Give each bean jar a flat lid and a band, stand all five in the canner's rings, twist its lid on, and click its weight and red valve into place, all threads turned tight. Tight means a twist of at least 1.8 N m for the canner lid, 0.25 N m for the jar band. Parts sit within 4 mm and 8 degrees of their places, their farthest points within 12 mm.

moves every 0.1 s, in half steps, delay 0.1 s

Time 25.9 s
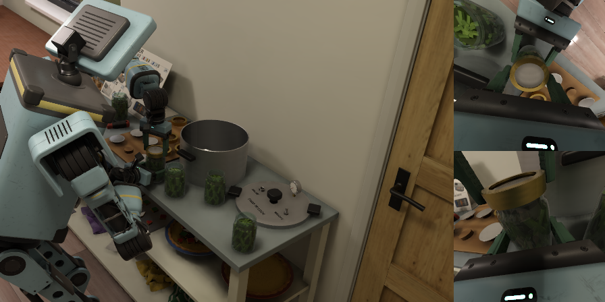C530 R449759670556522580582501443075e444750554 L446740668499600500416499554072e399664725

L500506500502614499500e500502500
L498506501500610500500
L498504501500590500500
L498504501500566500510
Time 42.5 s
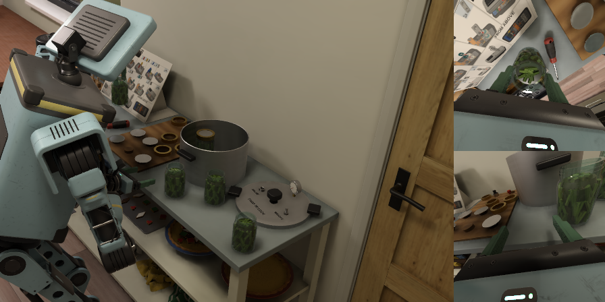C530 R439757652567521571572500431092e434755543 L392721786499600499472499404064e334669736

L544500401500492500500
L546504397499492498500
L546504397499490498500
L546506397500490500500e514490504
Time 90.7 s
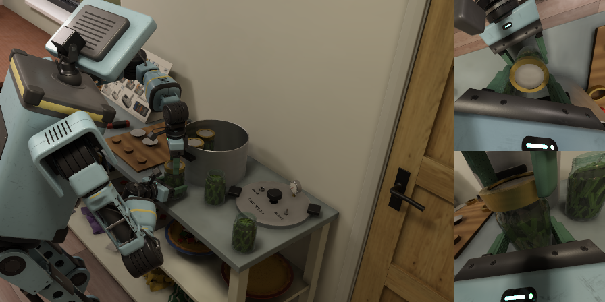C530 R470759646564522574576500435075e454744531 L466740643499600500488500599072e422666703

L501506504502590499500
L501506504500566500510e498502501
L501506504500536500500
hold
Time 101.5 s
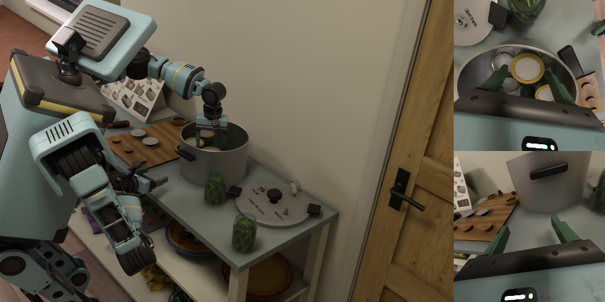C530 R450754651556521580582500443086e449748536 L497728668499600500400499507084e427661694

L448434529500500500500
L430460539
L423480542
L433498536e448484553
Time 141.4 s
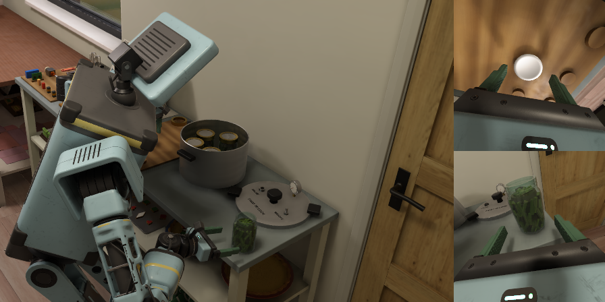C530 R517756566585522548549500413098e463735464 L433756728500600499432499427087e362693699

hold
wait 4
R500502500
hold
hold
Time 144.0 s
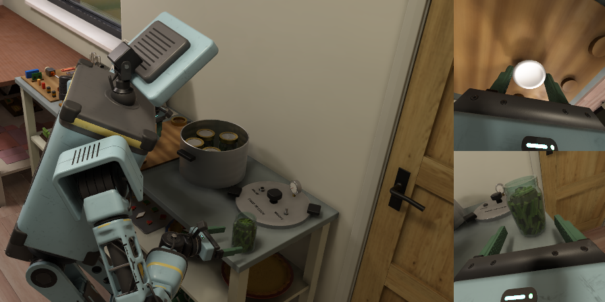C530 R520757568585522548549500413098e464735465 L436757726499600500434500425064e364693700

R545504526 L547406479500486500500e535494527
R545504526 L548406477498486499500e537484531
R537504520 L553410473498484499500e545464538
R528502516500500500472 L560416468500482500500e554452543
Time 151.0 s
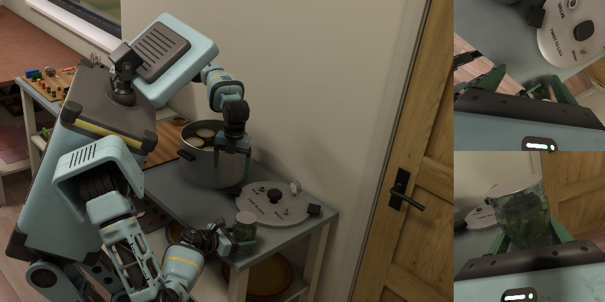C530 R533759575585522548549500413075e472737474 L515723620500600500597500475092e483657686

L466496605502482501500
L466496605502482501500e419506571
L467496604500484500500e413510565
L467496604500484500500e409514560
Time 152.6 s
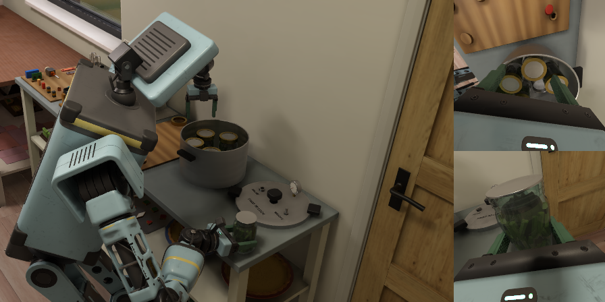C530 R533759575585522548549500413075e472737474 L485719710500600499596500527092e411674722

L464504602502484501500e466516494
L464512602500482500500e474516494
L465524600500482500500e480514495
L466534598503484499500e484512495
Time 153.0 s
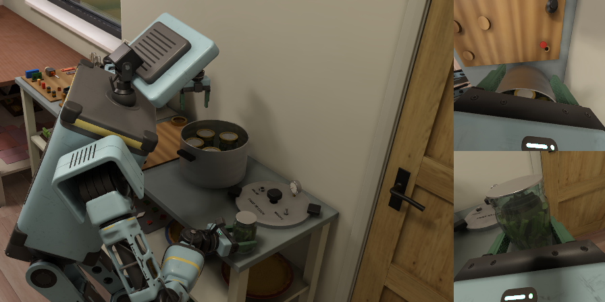C530 R533759575585522548549500413075e472737474 L477721732499600499592501539092e403678721

L469546593502486501500
L471552589502486501500
L471560585500486500500
L472562583501486498500
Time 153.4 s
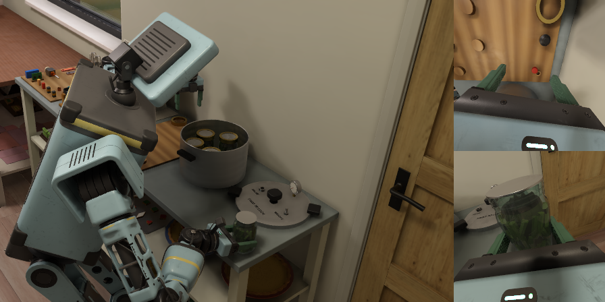C530 R533759575585522548549500413075e472737474 L470731752499600499587501549092e401679720

L472564583503486499500
L472564583503486499500
L474564580500486500500
L476562576500488500500
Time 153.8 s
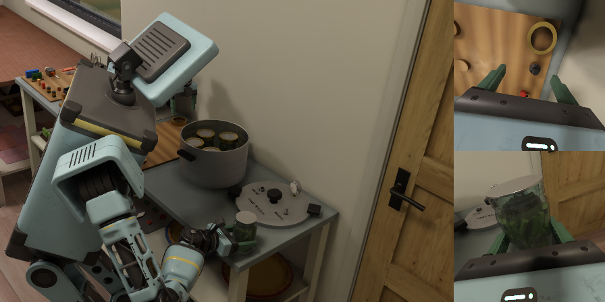C530 R533759575585522548549500413075e472737474 L464745770499600499581501558092e405678721

L481550563501490498500
L487536546503492499500
L493518524
hold
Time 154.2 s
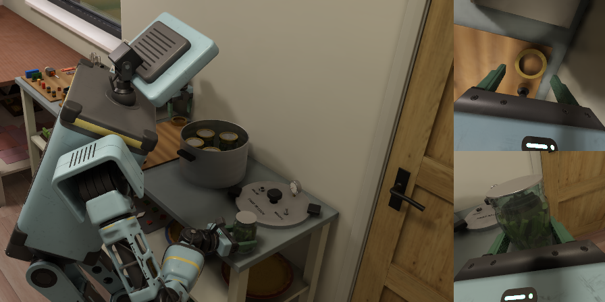C530 R533759575585522548549500413075e472737474 L459755783499600500577501564092e417677722

hold
hold
L499520502
L498540503
L498548503
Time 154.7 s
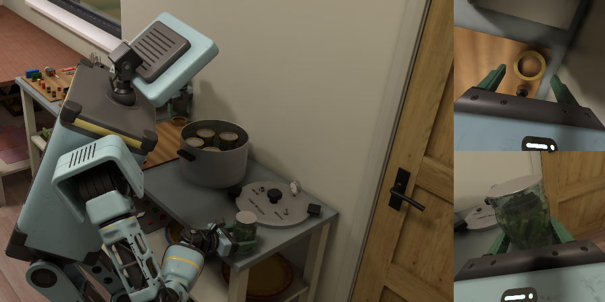C530 R533759575585522548549500413075e472737474 L459756783499600500577500564092e419677722

L499542502
L499526502
hold
hold
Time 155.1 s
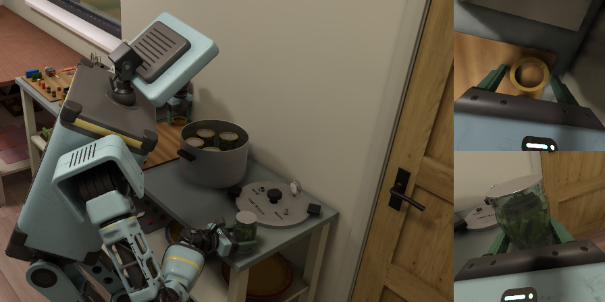C530 R533759575585522548549500413075e472737474 L459765784499600500577500564092e424680721

L498500499498500499471
L498500499
L500500500
hold
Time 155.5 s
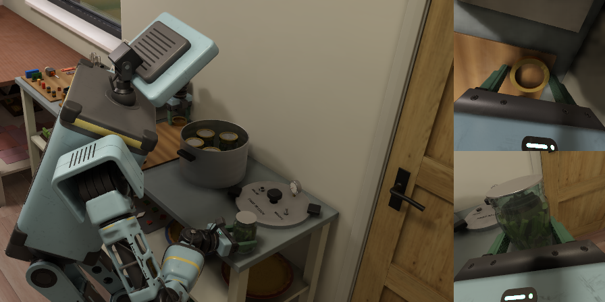C530 R533759575585522548549500413075e472737474 L459765784500600500577501564078e425681721

hold
hold
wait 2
L501476498
L500448496
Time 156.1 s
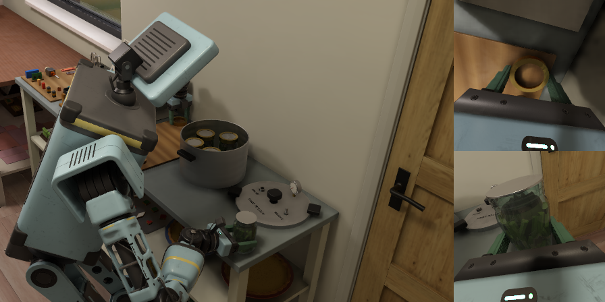C530 R533759575585522548549500413075e472737474 L459764784499600500577501564073e425681721

L502424489500502500500
L505412480
L511408462500504500500
L517412447500506500500
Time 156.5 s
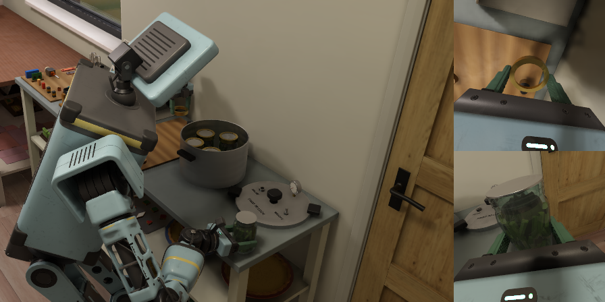C530 R533759575585522548549500413075e472737474 L460748780500600500578500563073e415677722

L522418434500508500500
L526428425499510502500
L529442415499510502500
L531454407499510502500
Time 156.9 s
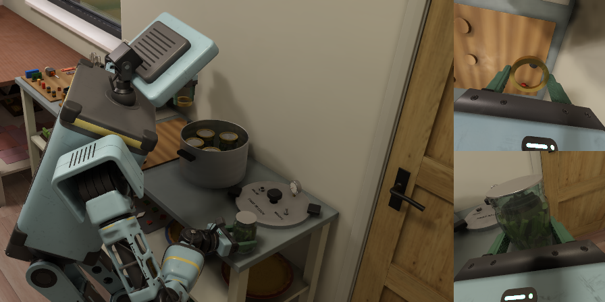C530 R533759575585522548549500413075e472737474 L466731766500600501582500558073e404677721

L534464402498512499500
L536470398498514499500
L537478397497514501500
L537484394497514501500
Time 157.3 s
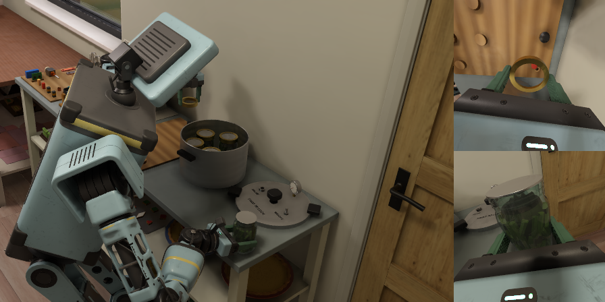C530 R533759575585522548549500413075e472737474 L473723745500600501586499550073e400677720

L537490394497512501500
L538492395497512501500
L538494395497514501500
L538496395498514499500
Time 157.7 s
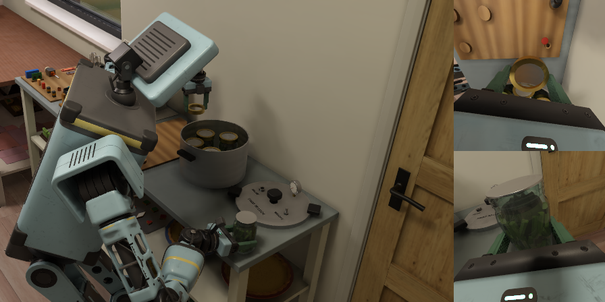C530 R533759575585522548549500413075e472737474 L481720722500600501591500542073e404676721

L537500397498512499500
L536500396497512501500
L536500396499514502500
Re500500500 L537500397500514500500e571478498
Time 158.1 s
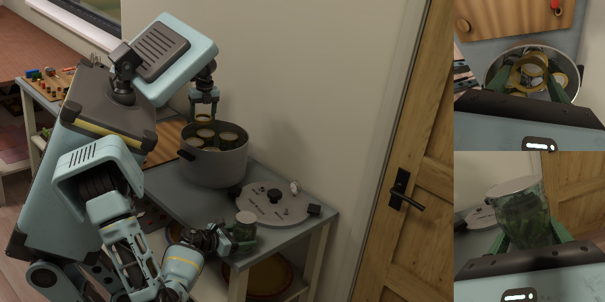C530 R533759575585522548549500413075e472737474 L489720700499600500594501533073e414673722

L537500397498512499500e576472493
L537498397498512499500
L536502396498514499500
L537500397498514499500
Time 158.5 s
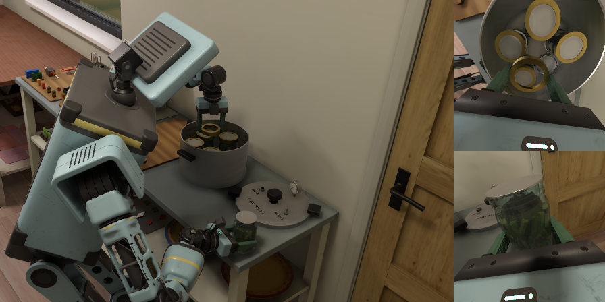C530 R533759575585522548549500413075e472737474 L497720678499600500597501524073e431668720

L537500397500512500500e595476468
L537502397500512500500e595474461
R498498499 L537502394498514499500e592476454
L536504396498514499500
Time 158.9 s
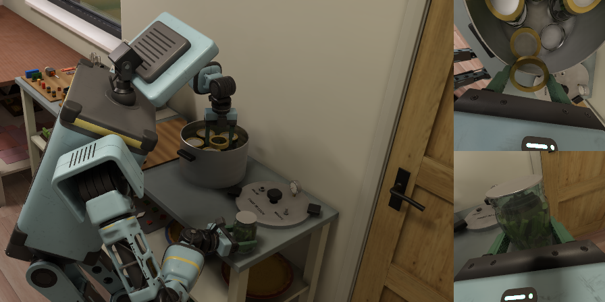C530 R533759575585522548549500413075e472737474 L505720655499600500599501514073e451663713

L536504398498512499500
L537506397500512500500
L536506396500512500500
L536508396498512499500e574492421
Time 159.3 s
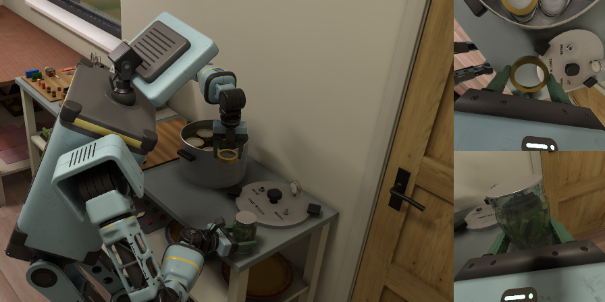C530 R532759575585522548549500413075e472737474 L513721633499600501600501505073e471661700

L535510397498514499500
L536512398498514499500
L536516398500512500500
L535518400500512500500
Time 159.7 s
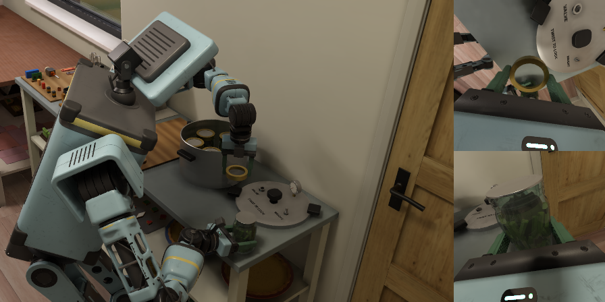C530 R532759575585522548549500413075e472737474 L521724611499600500600501495073e486661682

L532522403499512497500e542512409
L530526409499512497500e533514415
L526524427498510499500e525512426
L519520448498506499500e515512446
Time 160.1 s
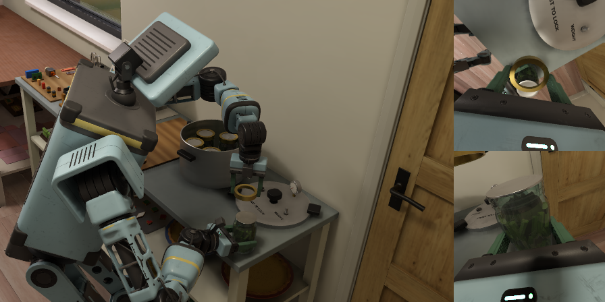C530 R532759575585522548549500413075e472737474 L528729590499600500599501486073e496664662

L508510475e507506472
L501506494e503504490
L499500502500500500500e501500498
Le500502500
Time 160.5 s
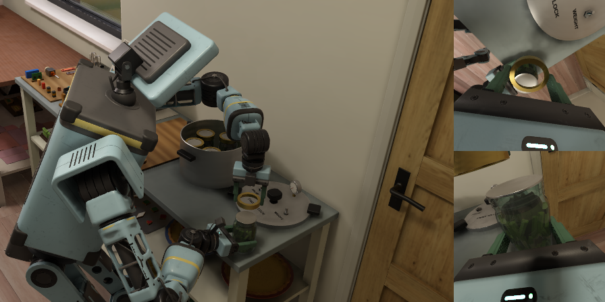C530 R532759575585522548549500413075e472737474 L530731586500600500599500485073e498666655

L500498500
hold
L499500497
L497498485
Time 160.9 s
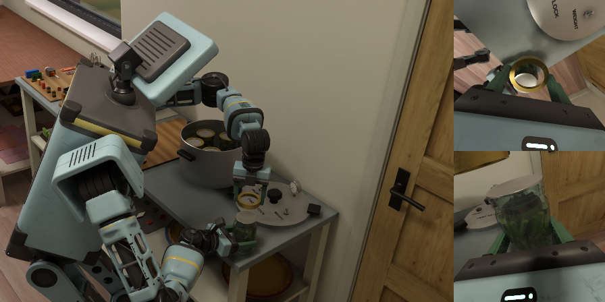C530 R533759575585522548549500413075e472737474 L530731586500600500599500485073e498666655

L495498469
L493504457
L492514451
L493528464
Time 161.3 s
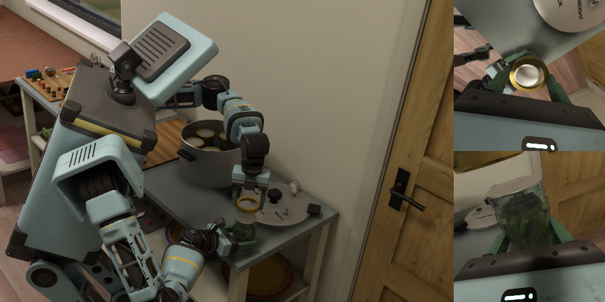C530 R532759575585522548549500413075e472737474 L529732578500600500599500485073e499666650

L496538479
L498534492
L499526497500504500500
L500514500500524500500
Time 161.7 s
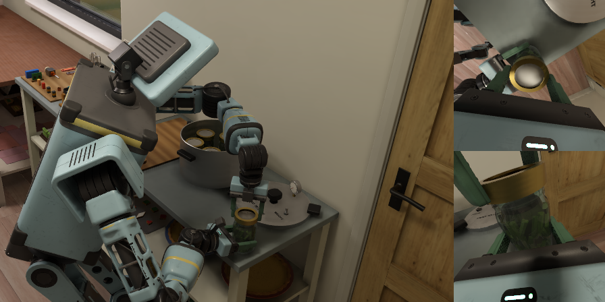C530 R533759575585522548549500413075e472737474 L528739574500600500599500484073e500671644

L500508500500548500500e500500500
L499508502500578500500e501500503
L500508500501600498500e501506503
L499508502501610498500e500510504
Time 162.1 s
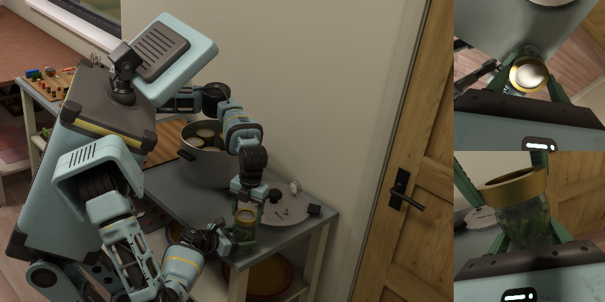C530 R533759575585522548549499413075e472737474 L529739574499600500583500444073e500671644

L499508502501614498500e499508502
L499508502500614500500e499506502
L499508502500614500500e501506498
L499508502501614498500e501508503
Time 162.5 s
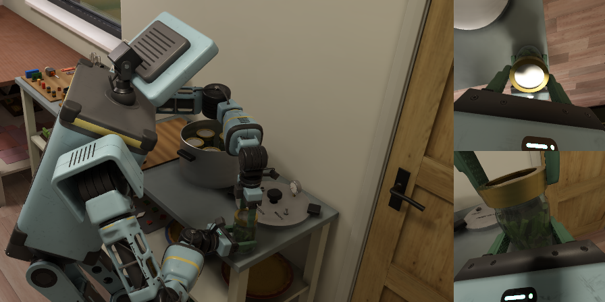C530 R533759575585522548549499413074e472737474 L529739574499600500515500401073e500672644

L499506502501614498500e501508503
L498506503500614500500
L498506503501614498500e500506504
L500506504501614498500
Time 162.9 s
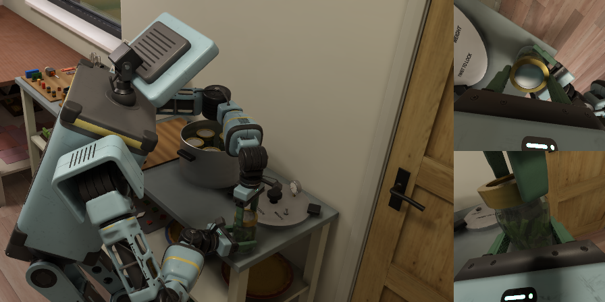C530 R533759575585522548549499413074e472737474 L529739574500600499437499423073e500673645

L500506504501614498500e500502500
L501506503501612498500
L501506503501612498500
L501506503502614497500e500502500
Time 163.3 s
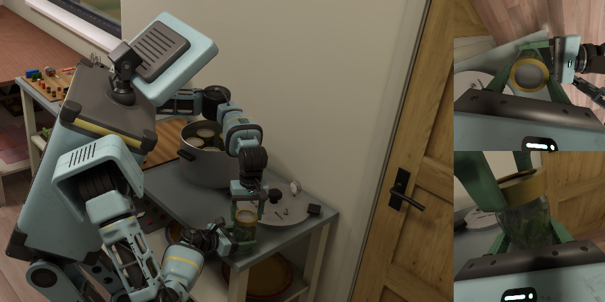C530 R533759575585522548549499413074e472737474 L528740574499600499400499495073e500674645

L501506505502614497500
L502506504501614498500
L502506504501614498500e500502504
L502506504500614496500
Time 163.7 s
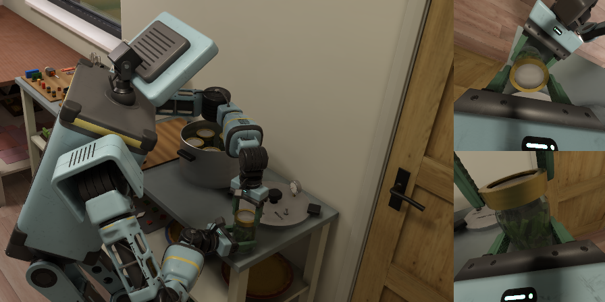C530 R533759575585522548549499413074e472737474 L528740574498600500429499571073e500675645

L502506504500612496500
L503504502499612497500e499502506
L503504502499614497500
L503504502499614497500
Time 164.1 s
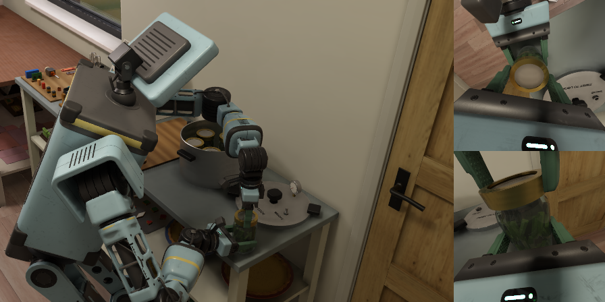C530 R533759575585522548549499413075e472737474 L528740574499600500505500600073e500675645

L502504501499610497500e500500500
L502504501498590499500
L502504501500566500510
L501504503501536498500
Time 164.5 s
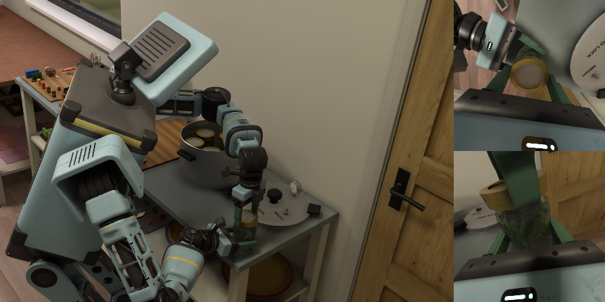C530 R533759575585522548549500413074e472737474 L528740574499600500569501572073e500675645

hold
hold
L498498499500496500500
L498500499499470502500
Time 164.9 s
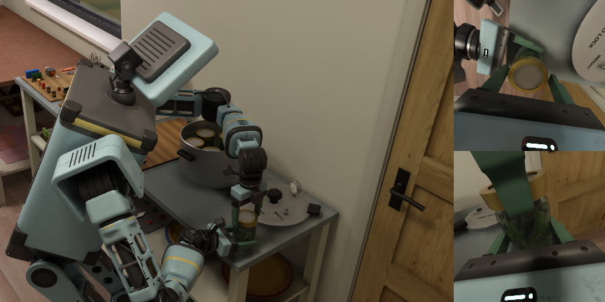C530 R532759575585522548549500413074e472737474 L529741574500600500576500565083e500676645

L500500500499440502500e500496500
L500500500500418500500
L500498500500404500500
L498500499500398500500e500498500
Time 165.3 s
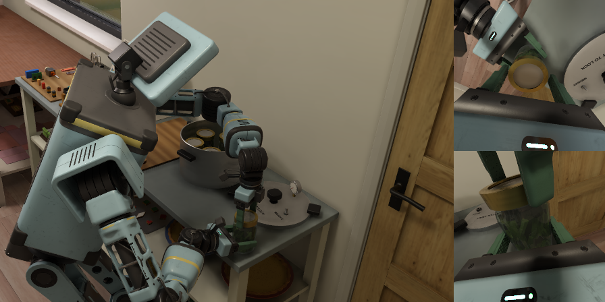C530 R532759575585522548549500413074e472737474 L529741574500600500538500592083e500675645

L500500500500396500500
L500500500500398500500
L500500500500398500500e500496500
L500500500500396500500
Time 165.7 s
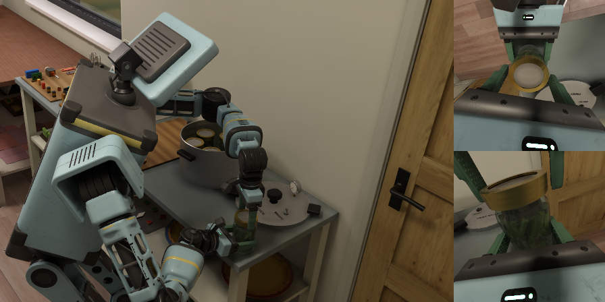C530 R532759575585522548549500413074e472737474 L529741574500600500463500593083e500675645

L498500499500396500500
L497500501499398502500e499498502
L499500502499398502500
L500500500500396500500
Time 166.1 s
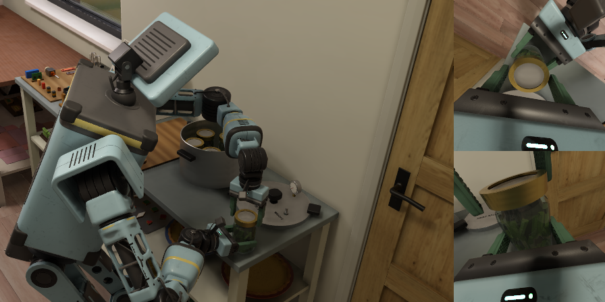C530 R533759575585522548549500413074e472737474 L528741574499600500409499541083e500675645

L498502499500400500500e500496500
L500498500500414500500
L500498500500434500500
L498500499500462500500
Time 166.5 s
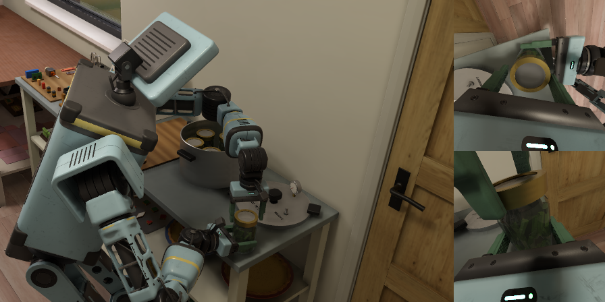C530 R532759575585522548549500413074e472737474 L529741574500600500403500474083e500674645

hold
hold
L500500500500500500481
hold
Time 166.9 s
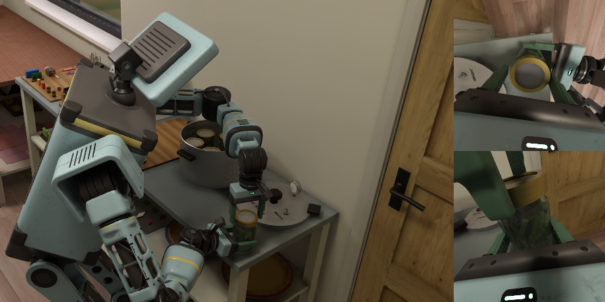C530 R532759575585522548549500413074e472737474 L528741574500600500407500464083e500674645

hold
hold
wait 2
L500500500500530500500
L500500500500560500500
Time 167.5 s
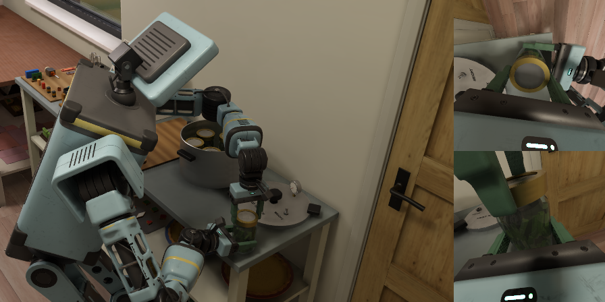C530 R533759575585522548549500413074e472737474 L528741574500600500407500464073e500674645

L500500500500580500500e499496502
L500500500500590500500
L500500500501596498500
L499500502501598498500
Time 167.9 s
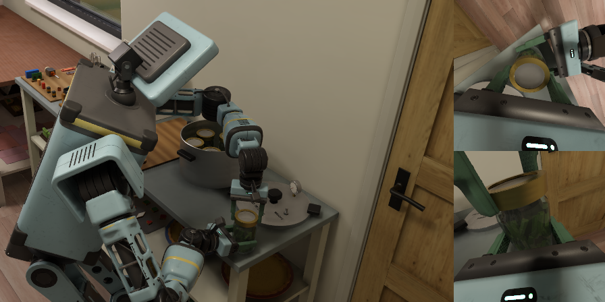C530 R533759575585522548549500413074e472737474 L529741574499600500402499518073e500674645

L499500502501598498500e500498500
L499500502501598498500
L500500500501598498500
L499500502501598498500e501498498
